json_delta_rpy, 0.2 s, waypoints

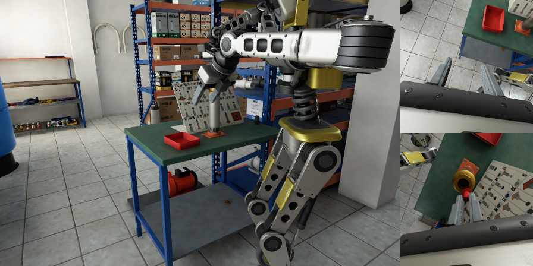R 302 -356 309, 3 11 -99, 97 -25 0, 11. L 373 192 286, 37 -53 -77, -82 -57 0, 56. Base. Camera 401 995 426, -1 -95 -30, -100 2 -2

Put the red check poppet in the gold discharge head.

{"right": {"position": {"x": 0.9, "y": 17.8, "z": -2.8}, "rotation": {"roll": 0.2, "pitch": -0.2, "yaw": 4.1}, "grip": 0.08}, "left": {"position": {"x": 0.2, "y": -0.1, "z": 0.0}}}
